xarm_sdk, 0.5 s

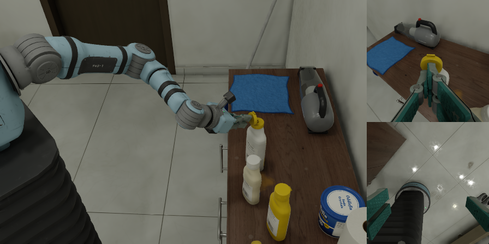R 552 -212 327, 0 0 -100, 0 -100 0, 120. L 284 654 231, 7 81 -58, 98 -15 -10, 0. Camera 843 38 1017, -59 42 -69, 64 77 -8
right.set_servo_cartesian([551.9, -212.0, 326.7, 180.0, 0.0, 0.0])
right.set_gripper_position(850)
left.set_servo_cartesian([284.3, 654.0, 231.4, -170.1, -54.2, 73.1])
left.set_gripper_position(0)

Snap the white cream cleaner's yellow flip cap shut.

right.set_servo_cartesian([552.3, -211.8, 326.4, 180.0, 0.0, 0.0])
left.set_servo_cartesian([293.0, 683.0, 259.9, -170.0, -54.3, 73.0])
